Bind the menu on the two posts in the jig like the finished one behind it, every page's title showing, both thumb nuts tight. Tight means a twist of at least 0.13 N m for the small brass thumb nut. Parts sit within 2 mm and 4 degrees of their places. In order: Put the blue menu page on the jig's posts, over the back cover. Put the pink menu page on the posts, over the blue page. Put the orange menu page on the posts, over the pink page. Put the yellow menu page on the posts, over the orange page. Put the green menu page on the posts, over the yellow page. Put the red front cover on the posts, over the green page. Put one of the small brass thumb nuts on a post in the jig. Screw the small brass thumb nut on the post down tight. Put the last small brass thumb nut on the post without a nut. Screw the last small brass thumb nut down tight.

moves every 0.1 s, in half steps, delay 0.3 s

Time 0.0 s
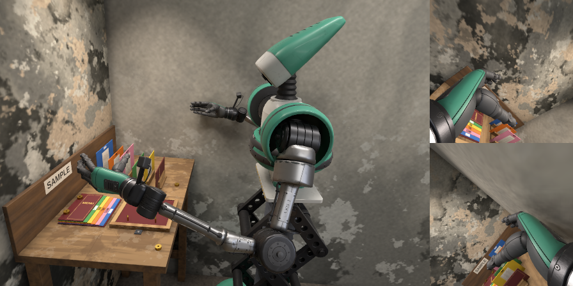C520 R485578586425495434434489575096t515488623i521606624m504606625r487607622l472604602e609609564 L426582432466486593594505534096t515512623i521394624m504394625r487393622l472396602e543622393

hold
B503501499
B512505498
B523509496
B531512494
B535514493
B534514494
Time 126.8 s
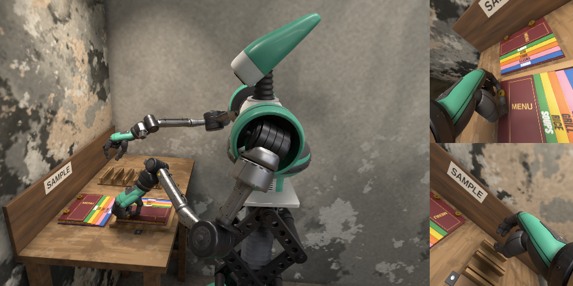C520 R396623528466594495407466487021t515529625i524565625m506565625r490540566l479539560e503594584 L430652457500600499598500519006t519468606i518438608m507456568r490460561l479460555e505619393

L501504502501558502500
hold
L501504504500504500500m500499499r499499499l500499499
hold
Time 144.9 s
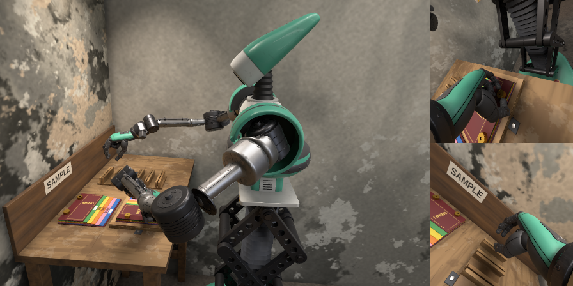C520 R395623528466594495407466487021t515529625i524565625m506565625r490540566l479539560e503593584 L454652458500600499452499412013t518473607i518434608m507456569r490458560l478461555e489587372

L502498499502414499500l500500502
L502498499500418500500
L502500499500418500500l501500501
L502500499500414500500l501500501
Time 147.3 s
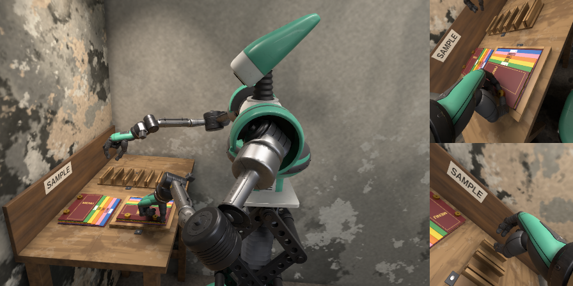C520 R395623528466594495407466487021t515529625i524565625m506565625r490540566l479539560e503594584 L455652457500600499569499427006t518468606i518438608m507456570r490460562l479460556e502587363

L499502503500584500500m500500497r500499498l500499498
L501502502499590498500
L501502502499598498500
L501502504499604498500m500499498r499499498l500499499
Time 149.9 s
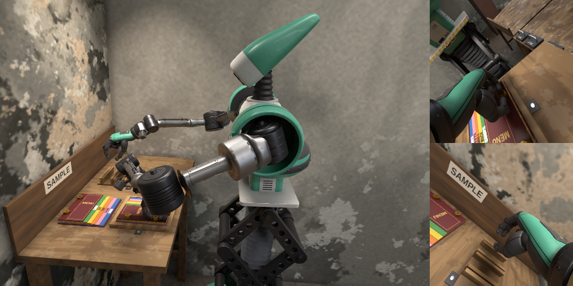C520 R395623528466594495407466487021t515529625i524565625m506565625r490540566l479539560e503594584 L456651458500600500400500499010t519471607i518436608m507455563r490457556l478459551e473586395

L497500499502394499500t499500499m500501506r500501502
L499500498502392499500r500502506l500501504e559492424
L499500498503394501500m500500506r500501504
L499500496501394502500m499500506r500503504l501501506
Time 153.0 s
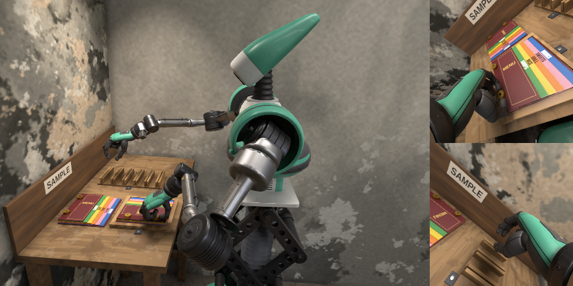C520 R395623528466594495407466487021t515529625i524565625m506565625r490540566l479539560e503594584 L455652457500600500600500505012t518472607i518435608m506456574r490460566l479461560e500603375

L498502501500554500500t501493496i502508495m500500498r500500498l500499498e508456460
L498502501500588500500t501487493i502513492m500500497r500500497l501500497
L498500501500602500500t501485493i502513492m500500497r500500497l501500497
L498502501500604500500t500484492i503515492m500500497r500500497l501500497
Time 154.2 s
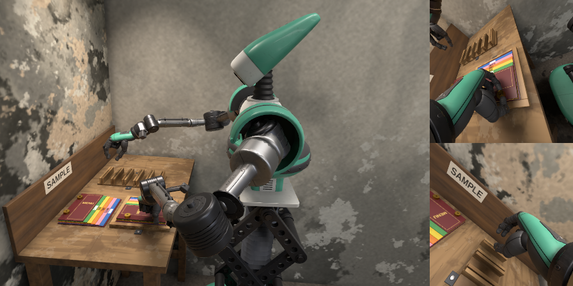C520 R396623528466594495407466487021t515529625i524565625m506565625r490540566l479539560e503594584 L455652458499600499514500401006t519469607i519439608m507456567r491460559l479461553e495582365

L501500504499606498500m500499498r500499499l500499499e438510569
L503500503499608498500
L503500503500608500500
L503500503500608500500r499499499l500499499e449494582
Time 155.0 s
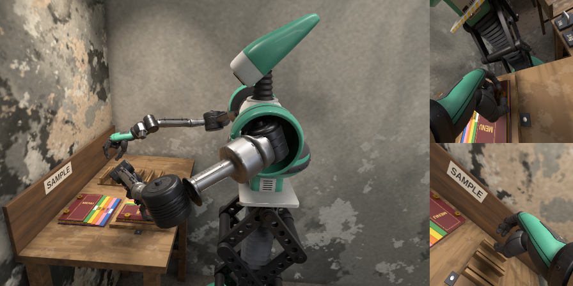C520 R395623528466594495407466487021t515529625i524565625m506565625r490540566l479539560e503593584 L455652458500600501402500481007t519469607i519439608m507455562r490458556l478458551e473585393

L501500502498506501500
hold
Lt500488494i502513493r500499500
L501498502t500495498i500505498
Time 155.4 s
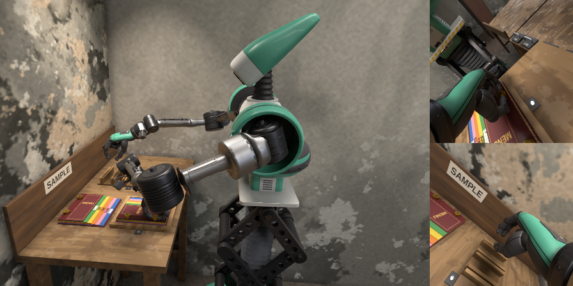C520 R395624528466594495407466487021t515529625i524565625m506565625r490540566l479539560e503594584 L456652458501600500402500520007t519469607i519439608m507455562r490458556l478458551e471584399

L501498502500498500500t500501500i499500500r500501500
L501498502500492500500i499499500r500501500
L501498502501480502500t500502500i500498499
L500500500501448502500t500503500i500498500e512500467
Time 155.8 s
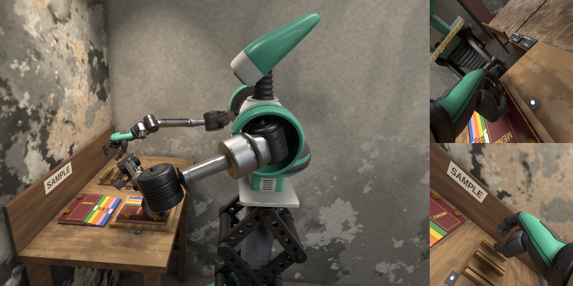C520 R395623528466594495407466487021t515529625i524565625m506565625r490540566l479539560e503594584 L455652458500600500402500521007t519469607i520439609m507455562r490457556l478458551e471584399

L498500501500414500500t500504500i500497500
L497500499502398499500
L499500496502394499500t499500500i499498500m500501505r500502503l500502504e548504421
L499500496502394499500t498498499i498499499m500501506r500501506l500501503
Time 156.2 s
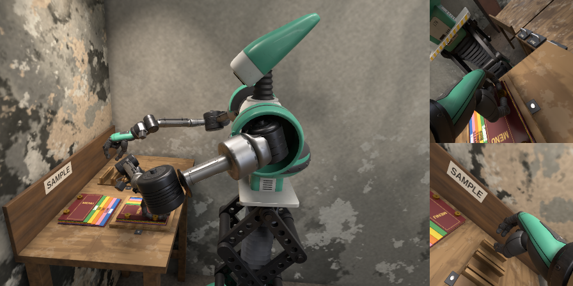C520 R395624528466594495407466487021t515529625i524565625m506565625r490540566l479539560e503594584 L455652459500600500400500493011t520472607i519436608m507455562r490458556l478458550e474585393

L497500499503394501500m500500507r500501505l501502505
L499500498501394502500m500500506l501500503e560488426
L499500496500394500500m500500505r500500502l500500503
L501500496502400499500r500500502l500500503
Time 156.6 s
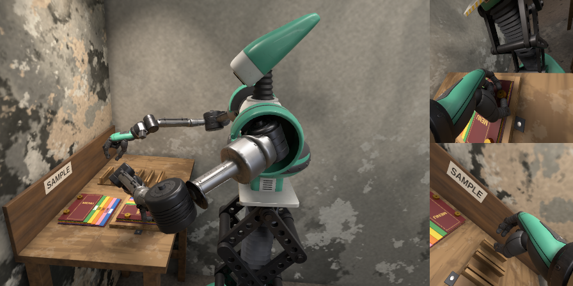C520 R395623528466594495407466487021t515529625i524565625m506565625r490540566l479539560e503593584 L455652458500600500435500424013t518473607i518434608m507456568r490460560l478459554e485585376

L501500497503408501500m500500502r500500502l500500502
L501498497501416502500r500500502
L502498499501420502500r500500502l501500501
L502500499501420502500r500500502
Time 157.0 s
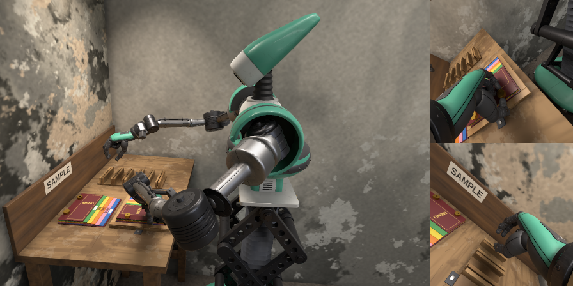C520 R395623528466594495407466487021t515529625i524565625m506565625r490540566l479539560e503594584 L454652457501600499505499400012t518472606i517434608m507456573r490460563l478460558e495582365

L502500499500416500500
L502498499500406500500l500501501
L502498499501398502500e497554528
L501498497501394502500
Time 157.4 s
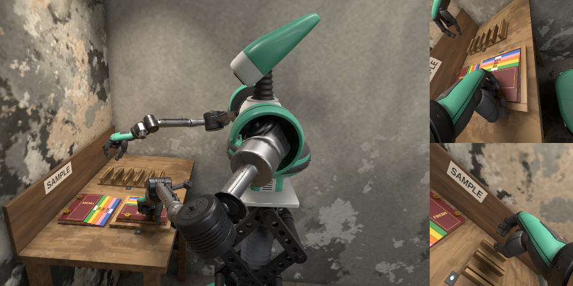C520 R395623528466594495407466487021t515529625i524565625m506565625r490540566l479539560e503594584 L455652457500600499560499420012t518472606i517434608m507456574r490460566l479460559e501586362

L500498500501396502500
L502498499498428501500
L502500499497470499500
L502502499497492499500
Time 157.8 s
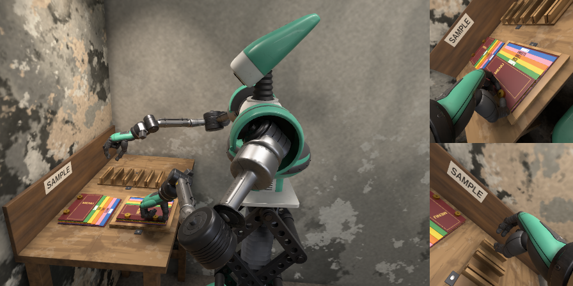C520 R395623528466594495407466487021t515529625i524565625m506565625r490540566l479539560e503594584 L455652457500600501598500483012t518472606i517434608m507456574r490460566l478461560e499599371

hold
hold
L500500500500502500500t500499500i500502500
L500502500500504500500t500495500i501505500
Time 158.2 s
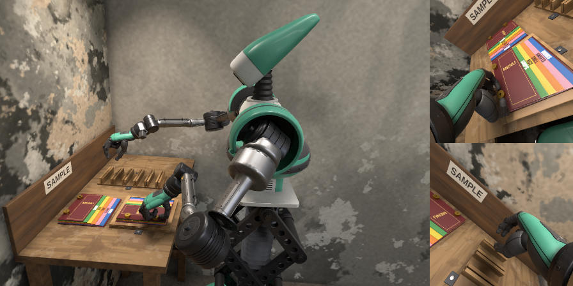C520 R395623528466594495407466487021t515529625i524565625m506565625r490540566l479539560e503594584 L455652457500600500600500506012t518472606i517434608m507456574r490460566l478461560e498602375

L500502500500510500500
L500500500500522500500i501505500
L497500499498554501500t500499499i500503499l500500499e508456461
L498502501498588501500t500493496i501508495m500500497r500500497l501500497
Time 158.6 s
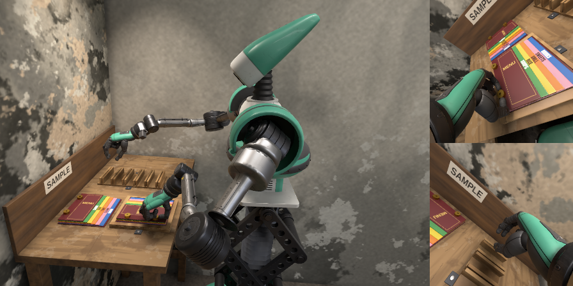C520 R395623528466594495407466487021t515529625i524565625m506565625r490540566l479539560e503594584 L455652457500600500600500504008t518469606i518437608m507456574r490460566l478461560e499601374

L498500501500602500500t501487493i502512492
L500500500501604497500t501486494i503513493m500500497r500500497l501499497
L498500501501596497500t501485493i503515492m500500497r500500497l501500497
L498500501502588499500m500500497l500500498
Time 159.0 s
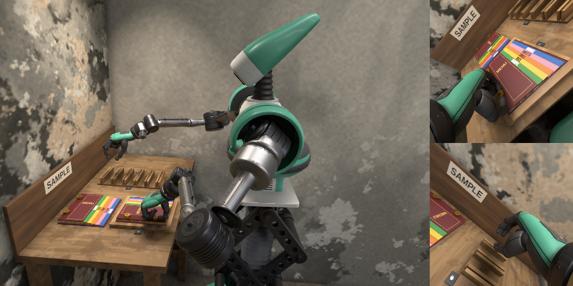C520 R395623528466594495407466487021t515529625i524565625m506565625r490540566l479539560e503594584 L455652457500600499590500457006t518469606i518438607m507456572r490460564l479461558e501590365

L498500501503582501500m500500497r500500497l500500498
L498500501500578500500m500500497l500500498
L499500503500582500500m500500497r500499497l500499498
L499500503500590500500
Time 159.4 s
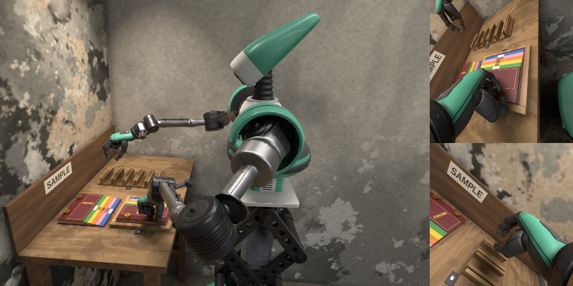C520 R395623528466594495407466487021t515529625i524565625m506565625r490540566l479539560e503594584 L455652457500600499542499409006t518468606i518438608m507456569r490460561l479461555e498582363

L499500504499598498500m500500497r500499498l500499498
L501500504499604498500e440512562
L501500504499606498500
L501500504499608498500m500499499r500499499l500499499
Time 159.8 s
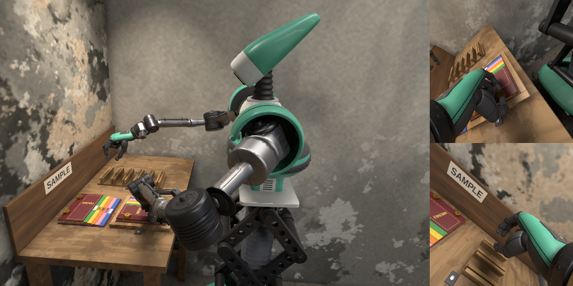C520 R395623528466594495407466487021t515529625i524565625m506565625r490540566l479539560e503594584 L454652458499600500481499402006t519468606i518438608m507456565r490459558l478460553e489583370

L503498503499608498500e443502582
L503498503500608500500
L503498503498608501500r499498499
L503498503498602501500e463488573
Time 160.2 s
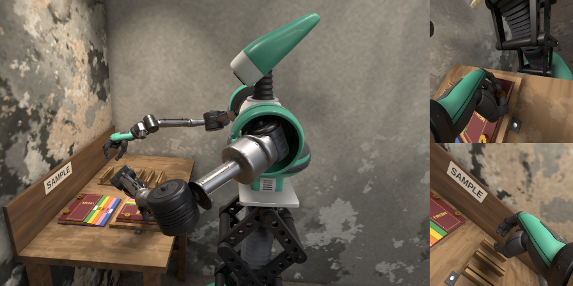C520 R395623528466594495407466487021t515529625i524565625m506565625r490540566l479539560e503594584 L455652458500600500417500444006t519468606i518438608m507455563r490458556l478459551e477584385

L503498501497568499500
hold
hold
hold
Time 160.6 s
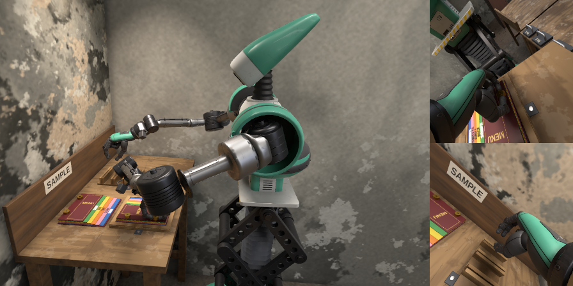C520 R395623528466594495407466487021t515529625i524565625m506565625r490540566l479539560e503594584 L455652458500600501401500515006t519468606i518438608m507455563r490457556l478458551e471582399

Lt500492496i502509496
L503496501t500499500i500501500
L501496502500492500500t500501500i500499500
L501498502500478500500t500502500i500498500
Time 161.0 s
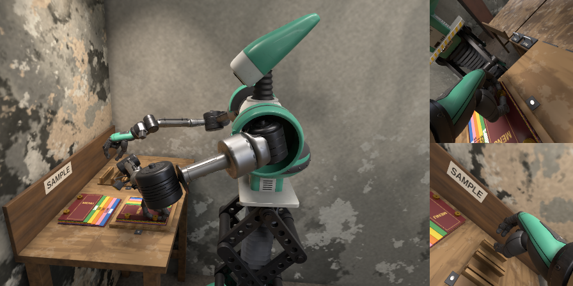C520 R395623528466594495407466487021t515529625i524565625m506565625r490540566l479539560e503594584 L455652458500600500402500520006t519468606i518438608m507455563r490457556l478458551e470582399

L500500500501444502500t500502499i500498499
L498500501501412502500t499503500i499498500
L499500498500396500500i499498500e539504426
L499500496500394500500m500500501
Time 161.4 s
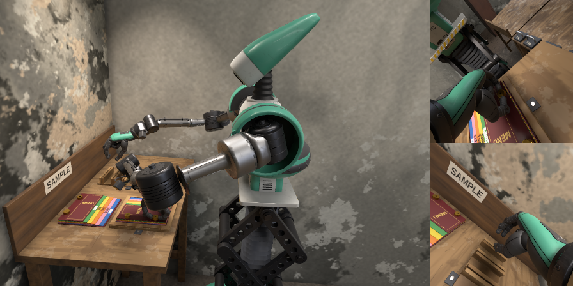C520 R395623528466594495407466487021t515529625i524565625m506565625r490540566l479539560e503594584 L455652459500600500400500508009t520470606i518437608m507455563r490457556l478458551e472583396

L497500497502392499500t499500500m500501505r500501502l500501501
L497500499503392501500m500502507r500502506l501502505e558492422
L499500496501392502500m500501507r500502504l501501504
L501500496503394501500m500500506r500502506l501501506
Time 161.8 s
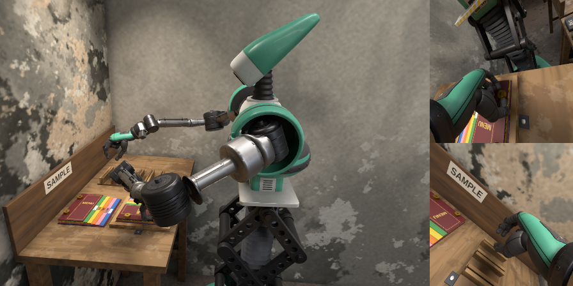C520 R395623528466594495407466487021t515529625i524565625m506565625r490540566l479539560e503594584 L455652458500600499423499437013t519473607i517434608m507455563r490457556l478458551e481584380

L501500497503402501500r500501505
L501500497501412502500l501501503
L499500498501420502500r500500502l500500502
L502500499502422499500l500500501
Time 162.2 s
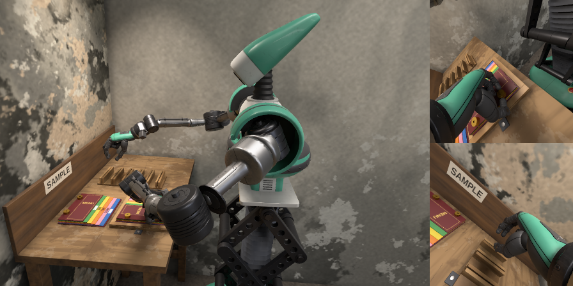C520 R395623528466594495407466487021t515529625i524565625m506565625r490540566l479539560e503593584 L454652458500600499491499400012t518472606i517434608m507457572r490460563l479460557e493581366

L502498499502422499500m500500501
L501498497501418502500
L500498500501410502500e506538513
L500498500501400502500
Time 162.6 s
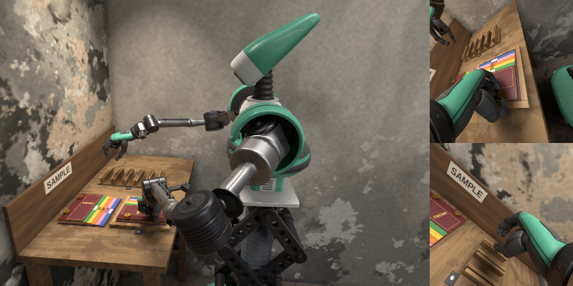C520 R395623528466594495407466487021t515529625i524565625m506565625r490540566l479539560e503593584 L455652457501600500549499413012t518472606i517434608m507457573r490460565l478461559e500583362

L500498500500394500500
L502498499498394501500e473570564
L502498499498426501500
L502500499498470501500
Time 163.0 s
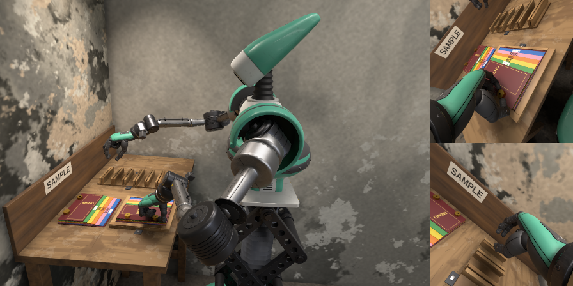C520 R395623528466594495407466487021t515529625i524565625m506565625r490540566l479539560e503594584 L455652457500600501593500463012t518472606i517434608m507457574r490460566l478461559e500593368

hold
hold
Lt499498500i500502500
L498502501500502500500t500495500i501505500
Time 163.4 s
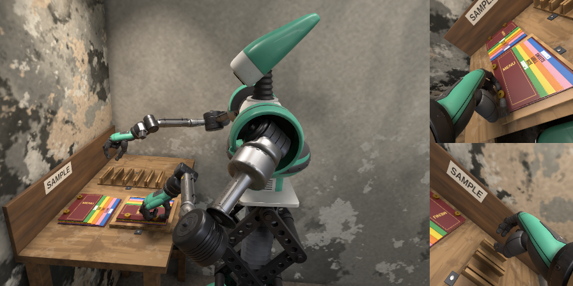C520 R395623528466594495407466487021t515529625i524565625m506565625r490540566l479539560e503594584 L455651457500600501600500505012t518472606i517434608m507457574r490460566l478461559e497599374

L498502501500510500500t500495500i501505500
L500500500498522501500t500498500i501505500
L498500501498554501500t500499499i500503498
L498502501499588498500t500493496i501508495m500500497r500500498l501500498
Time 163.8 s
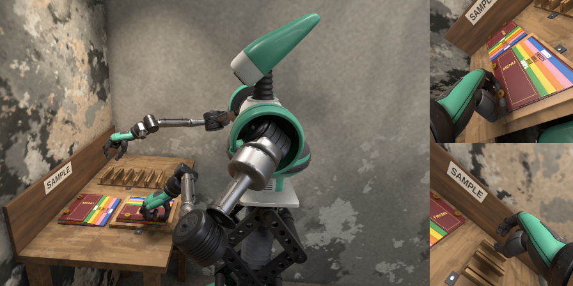C520 R395623528466594495407466487021t515529625i524565625m506565625r490540566l479539560e503594584 L455652457500600501600500504008t517470607i518437608m507457574r490460566l478461559e497599374

L499502498499604498500t501486493i502512492r500500497
L500500500502604499500t501486493i503513492m500500497r500500497l501500497e506434462
L500500500502596499500t501485493i503515492m500500497r500500497
L498500501502586499500m500500497r500500497l501500498
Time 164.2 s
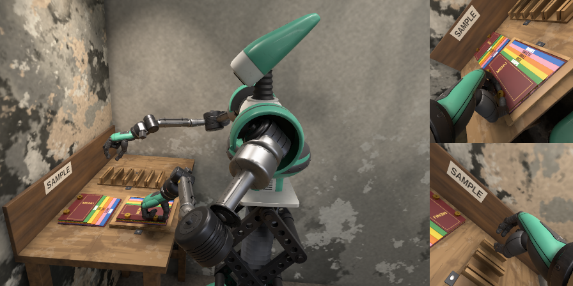C520 R395623528466594495407466487021t515529625i524565625m506565625r490540566l479539560e503594584 L455652457500600499590499457006t518469606i518439608m507457572r490460564l479461558e500589365

L498500501502580499500m500500497r500500497l500500498
L498500501500578500500m500500497r500499497l500500498
L498502501499582498500
L499502503499588498500m500500497r500499498l500499498
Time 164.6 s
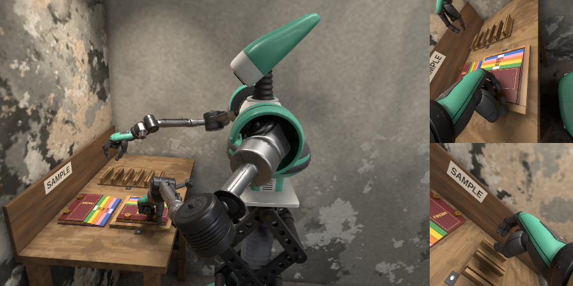C520 R395623528466594495407466487021t515529625i524565625m506565625r490540566l479539560e503594584 L455652457500600499543499410006t518469606i518439608m507457569r490460561l479461555e497580363

L499500504501596497500
L501500504501604497500
L501500504500608500500t500485492m500499498r500499498l500499499
L501500504500608500500e439506577
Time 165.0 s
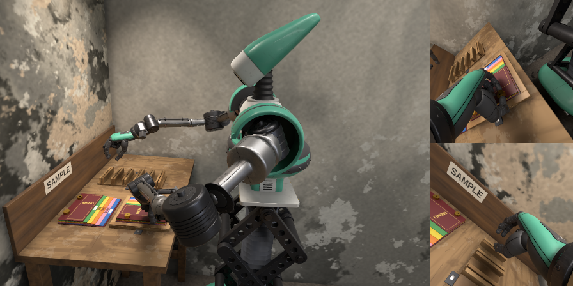C520 R396623528466594495407466487021t515529625i524565625m506565625r490540566l479539560e503594584 L454652458500600499482499402006t519469606i518439608m507456565r490459558l479460553e489581370

L503500503499608498500
L503498503497608499500m500499500r499499499l500499499
L503498503497608499500e457492581
L503498501497604499500
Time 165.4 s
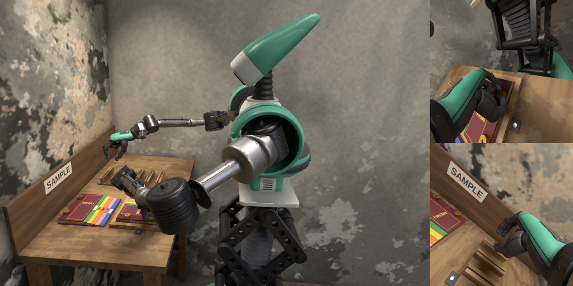C520 R395623528466594495407466487021t515529625i524565625m506565625r490540566l479539560e503594584 L455652458499600501417500444006t519468606i518439608m507456563r490458556l478459552e477583385

L503498501497568499500
L503498501498526501500
L501498502500506500500
hold
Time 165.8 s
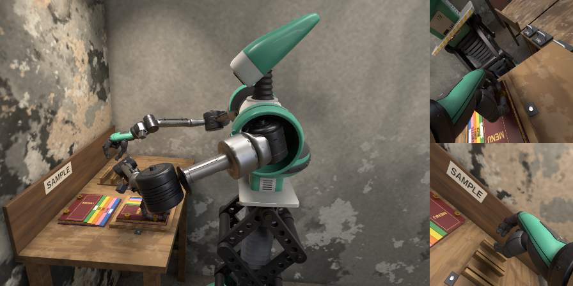C520 R395623528466594495407466487021t515529625i524565625m506565625r490540566l479539560e503593584 L455652458500600500401500515007t519468606i518439608m507455563r489457555l478458551e470582399

Lt499489494i502512493r500499500
Lt499491496i502510495
Lt500496498i501504498r501500500
L501496502500498500500t500501500i500499500r500501500
